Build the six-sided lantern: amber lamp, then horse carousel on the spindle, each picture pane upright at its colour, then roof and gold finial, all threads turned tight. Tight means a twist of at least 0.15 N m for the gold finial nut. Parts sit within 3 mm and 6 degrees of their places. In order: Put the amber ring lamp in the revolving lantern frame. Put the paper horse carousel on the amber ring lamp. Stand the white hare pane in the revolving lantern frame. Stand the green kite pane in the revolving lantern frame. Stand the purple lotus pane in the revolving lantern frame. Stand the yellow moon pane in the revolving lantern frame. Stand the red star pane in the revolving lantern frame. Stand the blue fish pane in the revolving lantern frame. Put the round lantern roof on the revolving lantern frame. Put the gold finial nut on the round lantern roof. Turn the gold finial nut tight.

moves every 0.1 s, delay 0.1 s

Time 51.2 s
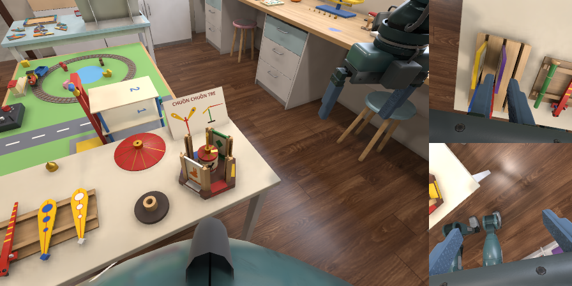C547 R569566327500600500600500500110e621527276 L336600283500600500590500543020e367543214

L500517501
L499522500
L499521500
L500513500
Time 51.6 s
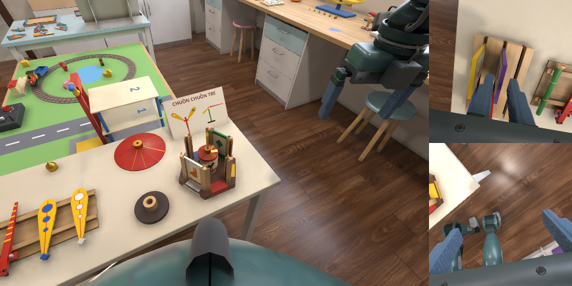C547 R569566327500600500600500500110e621527276 L336608283500600500590500543020e367542216

hold
L500500500
hold
L500500500500500500480
hold
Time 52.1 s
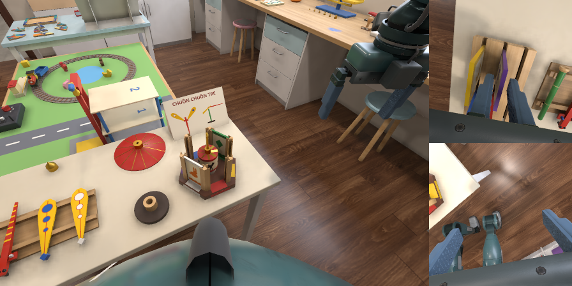C547 R569566327500600500600500500110e621527276 L336609283500600500590500543020e367542216

hold
hold
hold
hold
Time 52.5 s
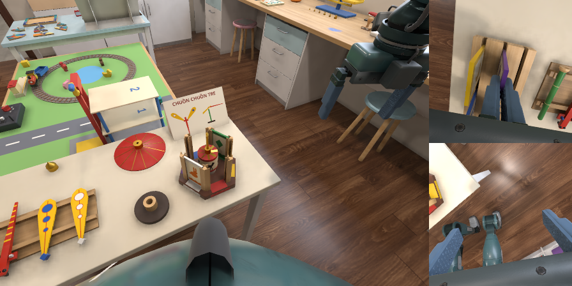C547 R569566327500600500600500500110e621527276 L336609283500600500590500543004e367542216

L500499500
L500491500
L501481500e501503497
L505468502500502500500e500503499
L513459506500503500500e500502500
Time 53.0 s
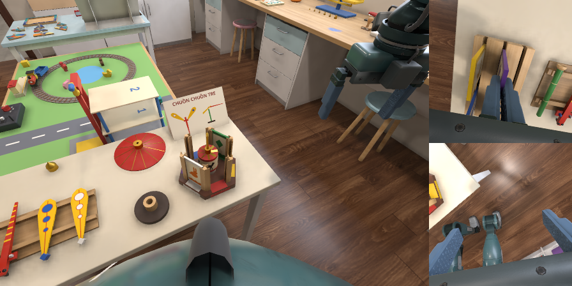C547 R569566327500600500600500500110e621527276 L336606283500600500590500543004e367543215

L530463513499505500500
L546472520499505500500
L556479524500506500500
L559481525500506499500
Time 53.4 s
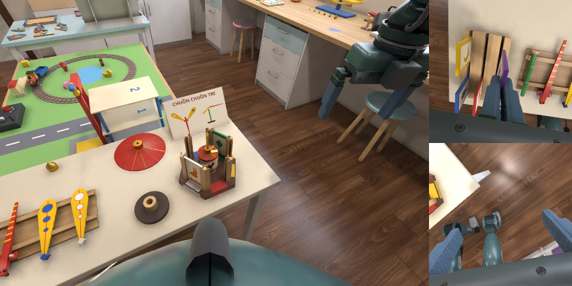C547 R569567327500600500600500500110e621527276 L351590289499600500593501537004e367542217

L559482525500506499500
L561483526500506499500
L561485525500506499500
L561488525500506499500
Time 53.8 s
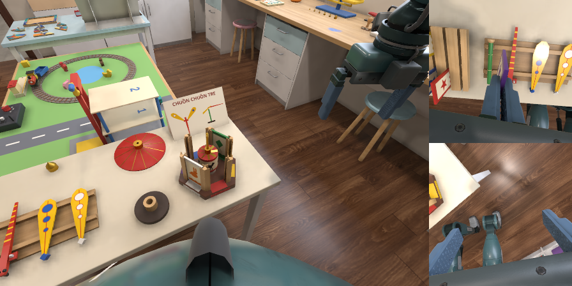C547 R569567327500600500600500500110e621527276 L373583298499600500596501529004e365541225

L562491527500507499500
L561494526500507499500
L561497526500506500500e507490552
L562499526500506500500e511488555
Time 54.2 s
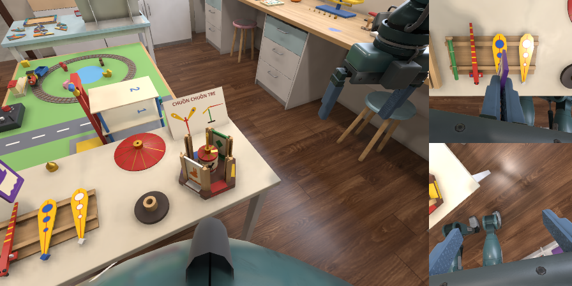C547 R569567327500600500600500500110e621527276 L402579310500600500598500519004e366536249

L563499527500506499500e516488557
L562500526500506499500e522489557
L562501526501506499500e527488555
L562501526501506500500e533491555
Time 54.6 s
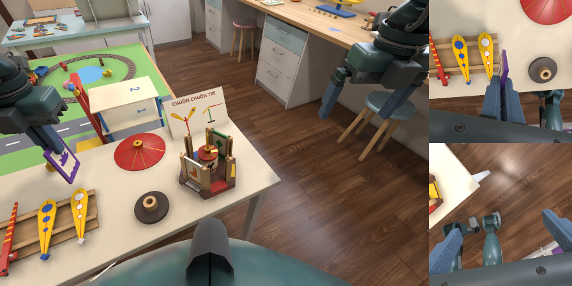C547 R569566327500600500600500500110e621527276 L425578319500600499599500511004e372532267

L562500526500506500500e538493553
L562500526500506499500e544494550
L562500525500506499500e546495544
L561500525501507499500e550497540
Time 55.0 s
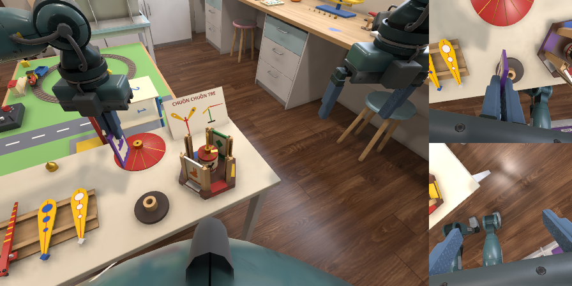C547 R569566327500600500600500500110e621527276 L454578331500600499600500501004e393528294

L558500524501506500500e549497533
L550500521501505500500
L537500516501504499500
L523500510500503499500
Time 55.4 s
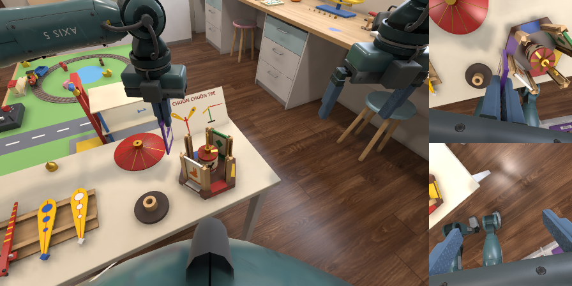C547 R569566327500600500600500500110e621527276 L477578340499600500600501493004e413527305

L510500505
hold
hold
hold
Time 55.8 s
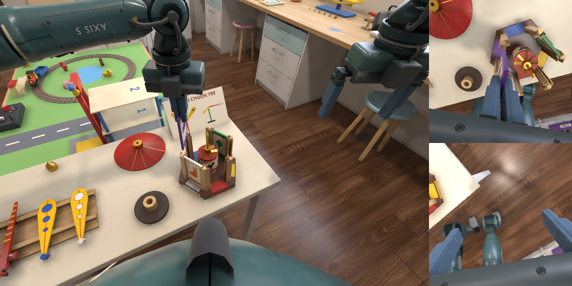C547 R569566327500600500600500500110e621527276 L481578342500600499600500491004e415527306

hold
L499503501501500501500
L499507501
L499510500
L499512500
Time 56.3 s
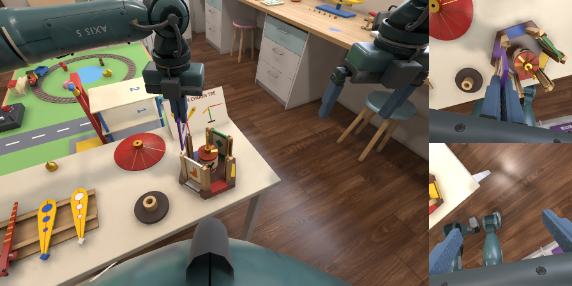C547 R569566327500600500600500500110e621527276 L481579342499600500600501491004e415528307

L500518500
L500526500
L500534500
L500539500
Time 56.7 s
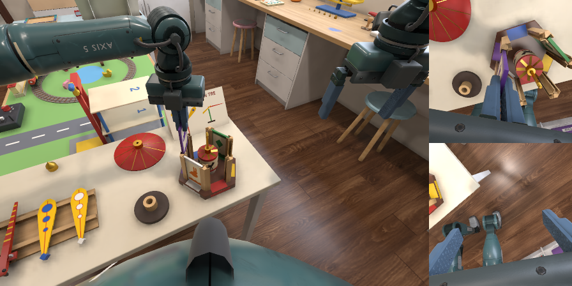C547 R569566327500600500600500500110e621527276 L481587342499600500600501491004e415532307

L500537500
L500530500
L500522499
L500514500
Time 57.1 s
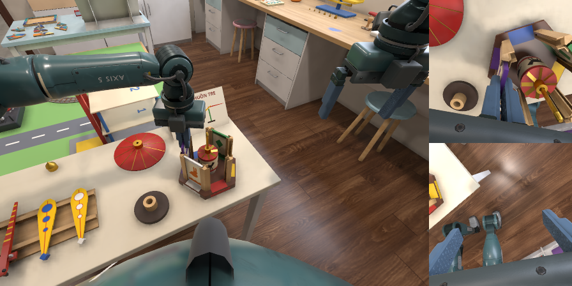C547 R569566327500600500600500500110e621527276 L481603342499600500600501491004e415540307

L500508500
hold
L500502500
hold
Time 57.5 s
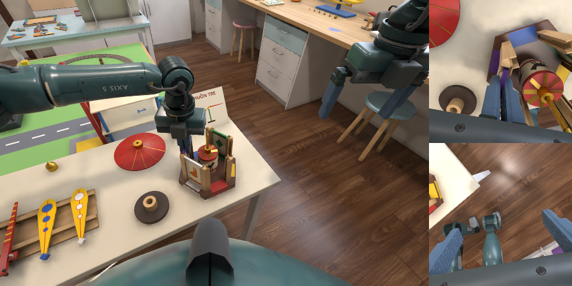C547 R569566327500600500600500500110e621527276 L481606342499600500600501491004e415541307

hold
L500502500500499500516
hold
hold
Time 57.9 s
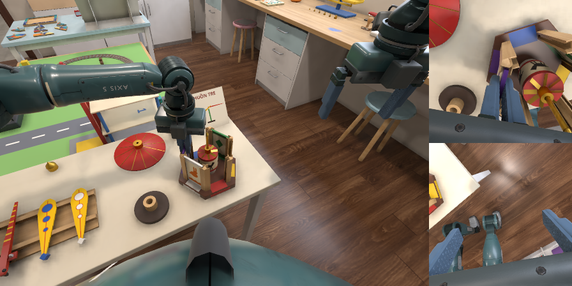C547 R569566327500600500600500500110e621527276 L481606342499600500600501492014e416541307

L500499500
L500495500
L500487500
L498476499
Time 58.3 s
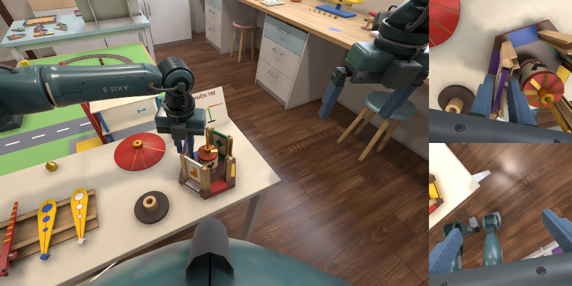C547 R569566327500600500600500500110e621527276 L481605342499600500600501492020e415540307

L493466498500499500500
L482468493500497500500
L465479486500495500500
L451493479500495500500e454492474
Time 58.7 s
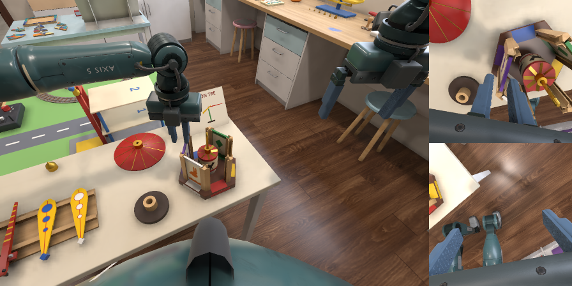C547 R569566327500600500600500500110e621527276 L476593340499600501600501495020e407535304

L444500476500495500500
L440503475500494500500
L439504474499494500500
L439504474499494500500
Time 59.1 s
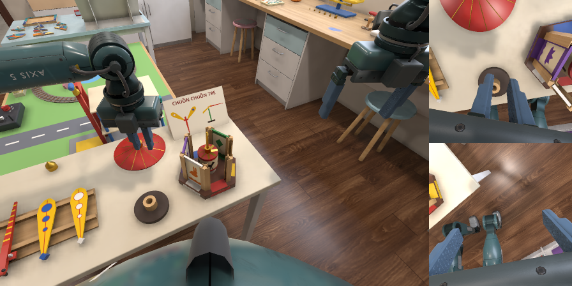C547 R569566327500600500600500500110e621526276 L455592332500600501600500502020e391533293

L440504474499494501500
L440503475500494501500
L440503475500494500500
L440503475499494500500
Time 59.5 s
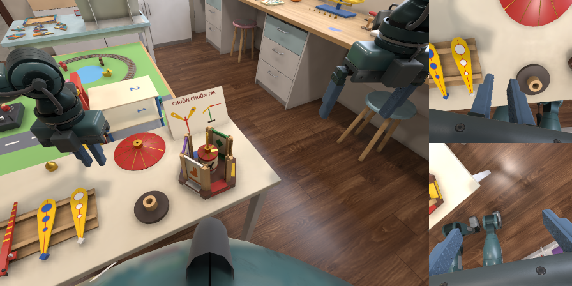C547 R569566327500600500600500500110e621526276 L427594320500600501599500512020e371537265

L440503474499495500500
L440503475500495501500
L439503474500494501500
L440504475499494501500
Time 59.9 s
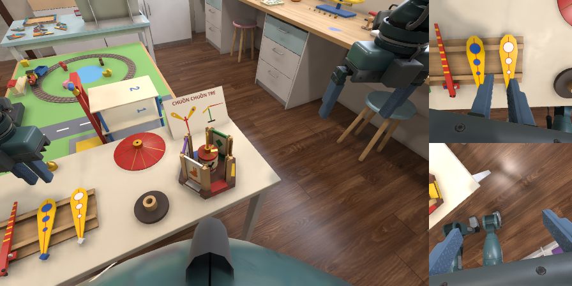C547 R569566327500600500600500500110e621526276 L404595311500600501598500519020e365539246

L441504475499494500500
L440503475500494500500
Re500500501 L439503474500494500500e504504464
L440503474500494501500e505505470
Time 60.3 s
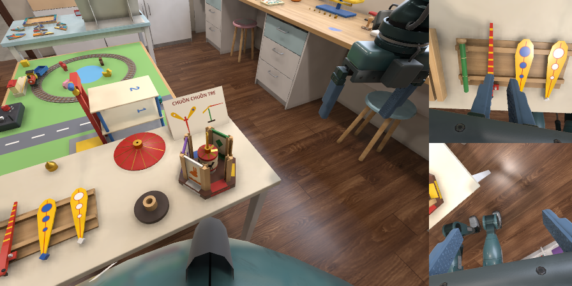C547 R569566327500600500600500500110e621526276 L379596300500600500596500527020e365540226

L442503476500494501500e505504476
L440504475500494501500e504503483
L439503475500494500500e503503489
L443503476500494500500
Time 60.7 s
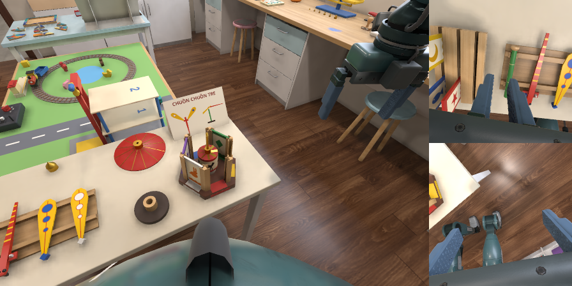C547 R569566327500600500600500500110e621527276 L351599289500600500593500536020e367542215

L448503478500495501500
L457502482500496501500
L471501488
L485501495500499500500
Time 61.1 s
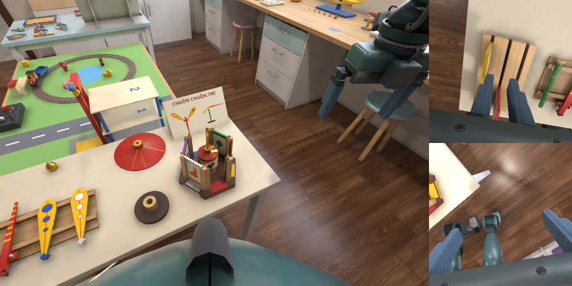C547 R569566327500600500600500500110e621527276 L332600281500600500591500542020e367542214

L495500499
L499500500499499501500
hold
L500500501500500500500
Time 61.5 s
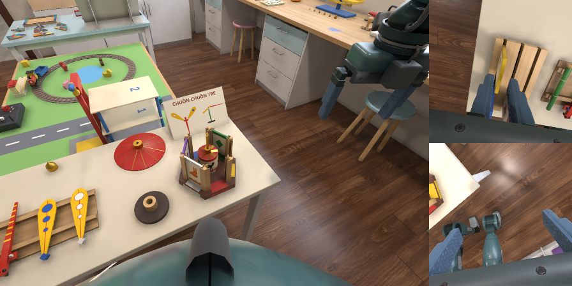C547 R569566327500600500600500500110e621527276 L328600279500600500590500544020e367541215

hold
hold
L501508500
L500517500
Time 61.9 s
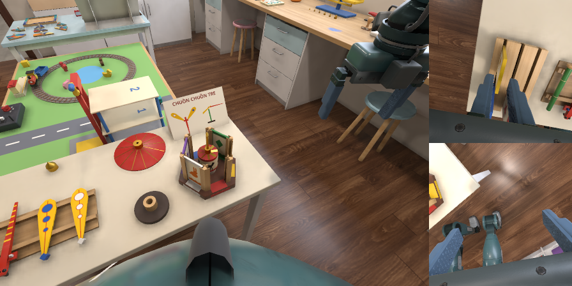C547 R569566327500600500600500500110e621527276 L328600279500600500590500544020e367541215

L500522500
L500521500
L500513500500501500500
hold
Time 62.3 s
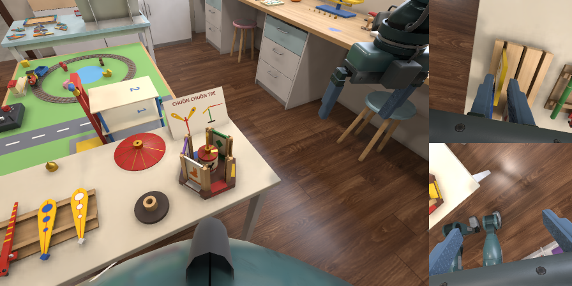C547 R569566327500600500600500500110e621527276 L328608279500600500590500544020e367541216

hold
hold
L500500500500500500480
hold
hold
